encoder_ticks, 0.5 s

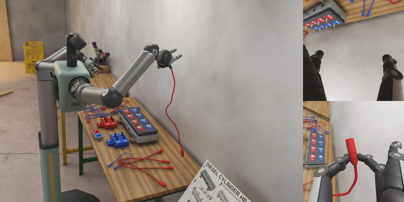R joints 141 76 -93 86 -69 51 124, 523 -359 681, 51 80 -33, 72 -19 66, 10, tips 0 -15 143, 23 84 143, 0 13 145, -23 88 141. L joints 111 127 -82 117 -69 34 -26, 360 522 375, 73 -43 -54, 51 86 0, 126, tips 0 76 145, 23 -100 131, 0 -74 147, -23 -103 129. Torso joints 829. Base. Camera -190 -1624 1026, 42 82 -38, 90 -42 9
3655,2912,995,3022,1263,2628,3456,10,0,-15,143,23,84,143,0,13,145,-23,88,141,3311,3498,1115,3380,1268,2431,1754,126,0,76,145,23,-100,131,0,-74,147,-23,-103,129,829,0,0,2048

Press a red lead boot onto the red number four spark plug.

3640,2907,1007,3082,1258,2630,3459,0,0,23,117,23,89,140,0,-40,96,-23,88,140,3311,3498,1115,3380,1268,2431,1753,126,0,76,145,23,-102,129,0,-74,147,-23,-103,129,829,0,0,2048
